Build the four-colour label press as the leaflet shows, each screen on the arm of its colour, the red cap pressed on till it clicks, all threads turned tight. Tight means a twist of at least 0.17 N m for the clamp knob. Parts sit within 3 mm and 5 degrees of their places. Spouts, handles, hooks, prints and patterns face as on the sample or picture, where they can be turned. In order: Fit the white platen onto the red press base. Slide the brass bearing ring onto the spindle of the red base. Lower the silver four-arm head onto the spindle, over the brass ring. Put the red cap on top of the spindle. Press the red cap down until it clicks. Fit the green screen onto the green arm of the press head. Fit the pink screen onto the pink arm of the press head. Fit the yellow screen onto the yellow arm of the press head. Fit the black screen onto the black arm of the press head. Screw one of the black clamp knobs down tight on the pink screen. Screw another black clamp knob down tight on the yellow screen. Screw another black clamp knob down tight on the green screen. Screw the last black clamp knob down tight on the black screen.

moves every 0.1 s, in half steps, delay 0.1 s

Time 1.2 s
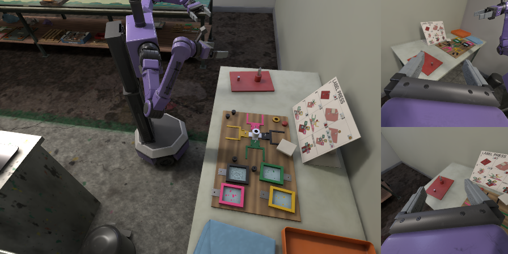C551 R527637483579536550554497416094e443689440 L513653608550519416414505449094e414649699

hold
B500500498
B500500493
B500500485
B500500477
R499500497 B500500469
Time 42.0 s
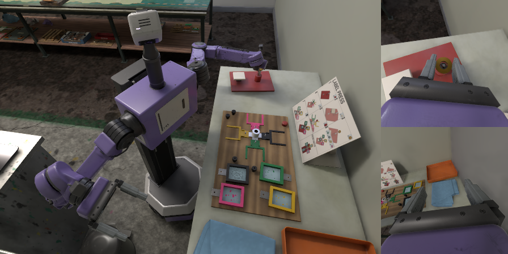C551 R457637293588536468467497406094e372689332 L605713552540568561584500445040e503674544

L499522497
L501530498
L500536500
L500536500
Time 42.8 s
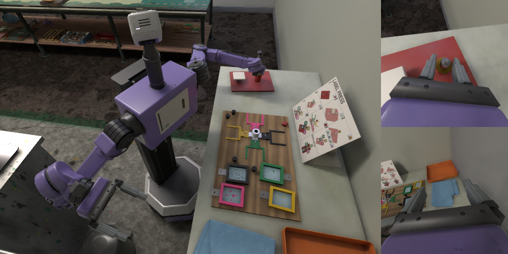C551 R457637293588536468467497406094e372689332 L605724552540568561584500445040e503677544

hold
L498504499
hold
hold
L500504500497500501515
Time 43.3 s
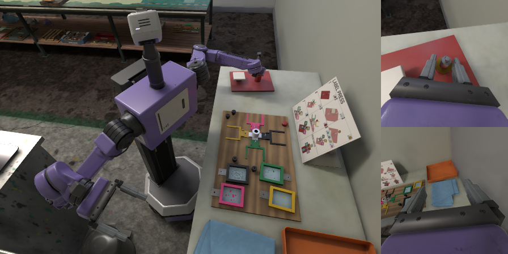C551 R457637293588536468467497406094e372689332 L605725552541568561584500445040e503677544

hold
L500500500
hold
hold
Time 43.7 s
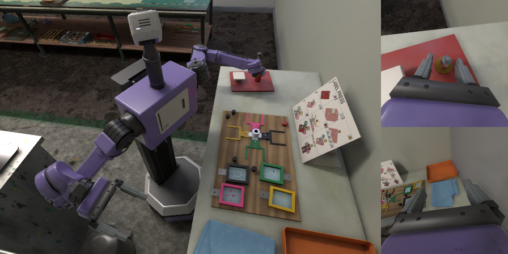C551 R457637293588536468467497406094e372689332 L605726552540569561584500445055e503678543

hold
hold
L500472500
L500444500
L500416494500504500500
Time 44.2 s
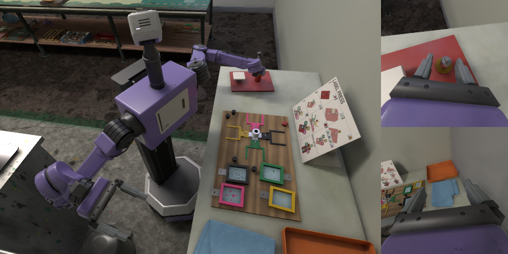C551 R457637293588536468467497406094e372689332 L605723552540569561584499445055e503677544

L502410484500510500500
L503430463500522500500
L502462443500534500500
L500488430500544500500
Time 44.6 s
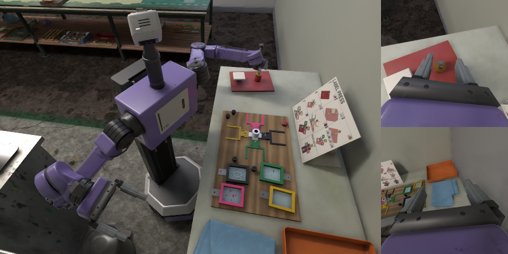C551 R457637293588536468467497406094e372689332 L605709548545569557579499439055e502674544

L500500425500546500497
L499504423500548500500
L499506423499548502500e472506496
L497506422499548502500
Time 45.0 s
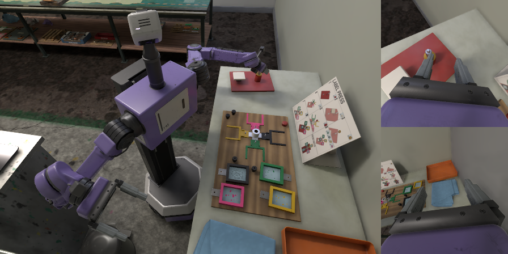C551 R457637293588536468467497406094e372689332 L605709535559569543559500419052e496676544

L495506421499548502500
L493508421497548501500
L493508421497548501500e477490500
L491508422500546500500e483466505
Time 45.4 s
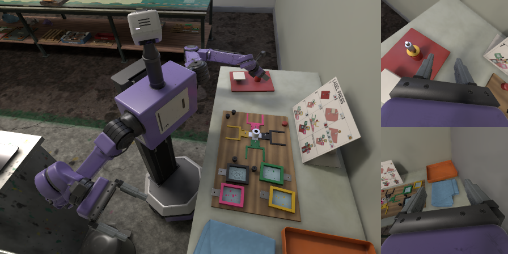C551 R457637293588536468467497406094e372689333 L604710521568569524533500406052e491677543

L489508421500546500500e486450508
L489508421499546502500e491458507
L487508420499548502500e497470503
L487510420499548502500
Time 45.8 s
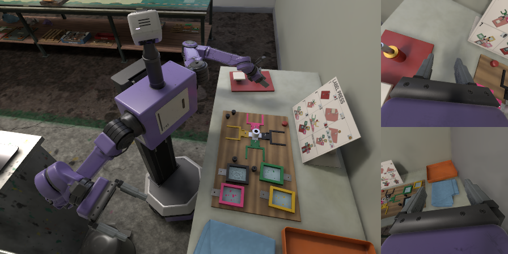C551 R457637293588536468467497406094e372689332 L603712507571570504505500400052e489671544

L485510420499548502500
L483510419499548502500
L481510420500548500500
L481512420500548500500
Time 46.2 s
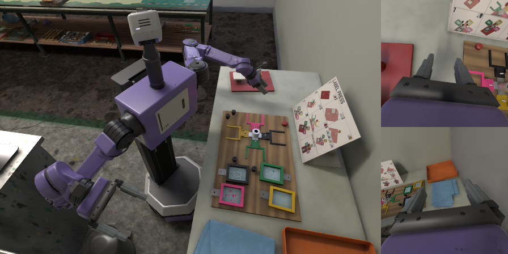C551 R457637293588536468467497406094e372689332 L600713493569571483476500403052e489668544

L479512420499548502500
L479512420499548502500
L476512421499548502500
L476512421500548500500
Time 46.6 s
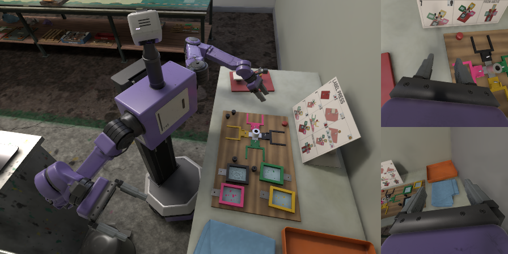C551 R457637293588536468467497406094e372689332 L596716479561571464449500414052e493666545

L474510420500546500500
L474510420499546502500
L472512421501548503500
L471512423501548503500
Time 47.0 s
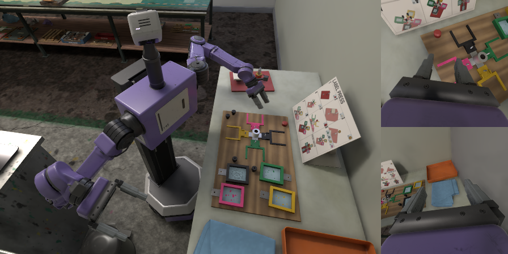C551 R457637293588536468467497406094e372689332 L592717465548571449427500432052e500665545

L469514422502548501500
L469512422500546500500
L467512422500548500500e568500489
L467512424500548500500e572500484
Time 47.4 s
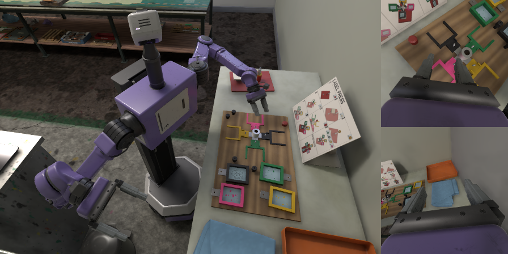C551 R457637293588536468467497406094e372689332 L587720451531572438410500456052e510665545

L466514425502548501500e575500481
L466516425502546501500e577502477
L467516428502544501500e578496474
L470516438499538502500
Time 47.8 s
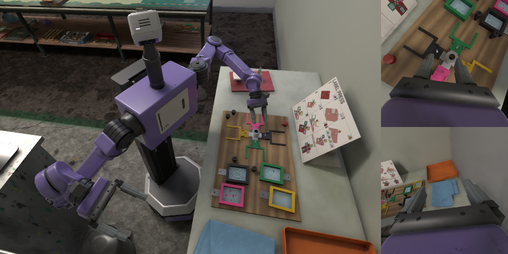C551 R457637293588536468467497406094e372689332 L581722438512573432401501483052e523665542

L476514450500532500500
L483508470500520500500
L492504486
hold
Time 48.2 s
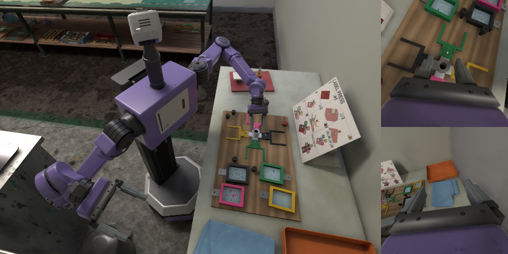C551 R457637293588536468467497406094e372689332 L577725430500573432400500501052e534665537

hold
hold
L500518500
L500536500
L500550500
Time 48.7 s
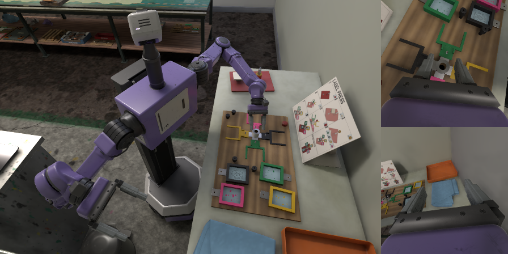C551 R457637293588536468467497406094e372689332 L577725429500573432400500501052e535665537

L502552501
L502540501
L500526500
hold
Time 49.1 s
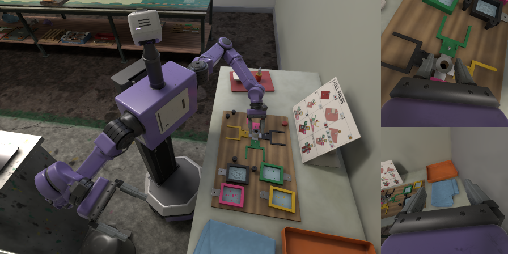C551 R457637293588536468467497406094e372689332 L577734429499573432400500501052e537665535

hold
hold
L500500500500500500460
L500500500500500500460
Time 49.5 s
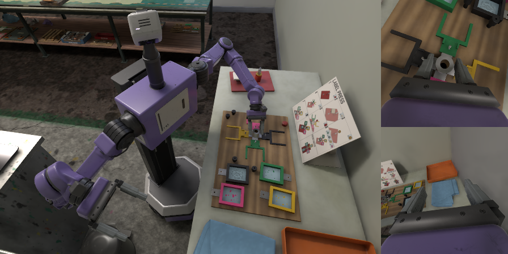C551 R457637293588536468467497406094e372689332 L577735429500573432400500501052e538665535

L500500500500500500462
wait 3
L504474506500498500500
L510448512500492500500
L526424527498480499500
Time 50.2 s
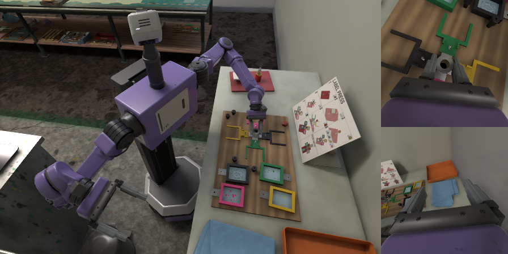C551 R457637293588536468467497406094e372689332 L577735430500573432400500501038e538665535

L536418546498466499500
L547426558498458499500
L549438563498454499500
L551452564498454499500e444494520
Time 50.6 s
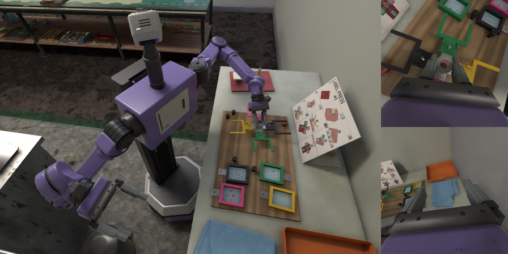C551 R457637293588536468467497406094e372689332 L582722436511573433401500484038e528666540

L549458563500452500500
L547464564500452500500
L544466565500452500500
L541470567498454499500
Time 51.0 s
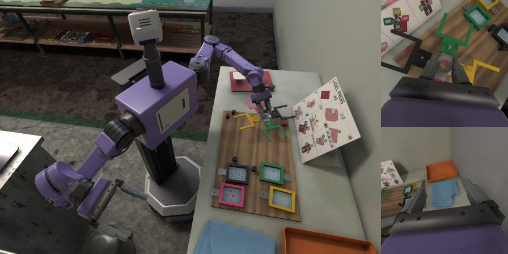C551 R458637293588536468467497406094e372689333 L591715448530573439410500456038e519665543

L541472567498454499500
L540474566501454498500
L536476564501454498500
L533478566500454500500
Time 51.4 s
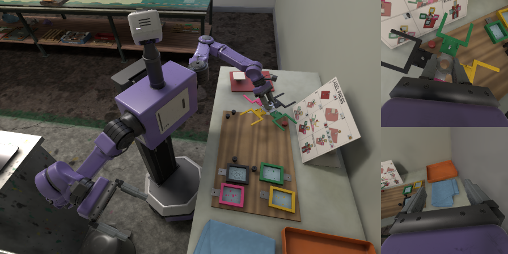C551 R458637293588536468467497406094e372689333 L599711459546573450427500432038e512665544

L531478565498454499500
L531478565500454500500
Re500500500 L529480566501454498500e491492501
L527480565500454500500
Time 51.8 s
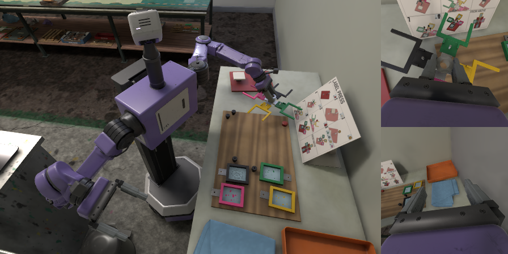C551 R458637293588536468467497406094e372689333 L605707471558573465449500414038e509665545

L522482566500454500500
L521482563500454500500
L519484565501454498500
L519484565501454498500
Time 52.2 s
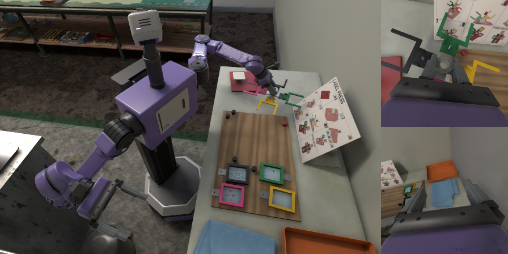C551 R458637293588536468467497406094e372689333 L609705483566573483475500403038e508664545

L517484564501454498500
L513486562500454500500
L511486562500454500500
L509486563500452500500
